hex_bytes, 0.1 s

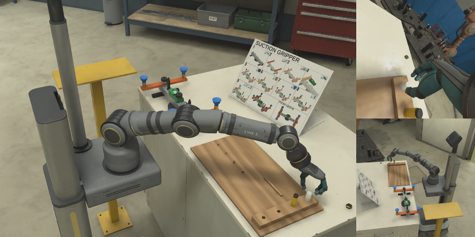R 441 903 889, 0 100 0, 92 0 -40, 27, tips 13 20 104, 20 59 105, 5 59 105. Base. Camera 1885, 0 57 82, 100 -1 0

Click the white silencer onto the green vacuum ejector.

80580885A800800800A8F800800800800800800800800800800800800
